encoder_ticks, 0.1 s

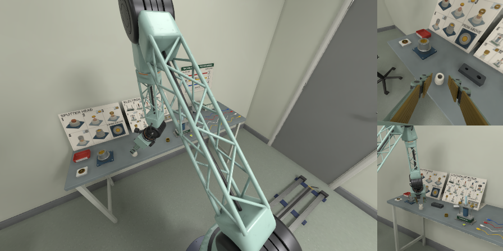R joints -5 43 128 140 35 8, 792 197 93, 52 42 -75, 63 -78 0, 56. Torso joints 153. Base. Camera 56 168 776, 69 -39 -61, -49 -87 0
1986,2538,3509,3643,2442,2140,56,153,0,0,2048

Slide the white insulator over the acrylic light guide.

1983,2548,3502,3646,2443,2137,56,153,0,0,2048
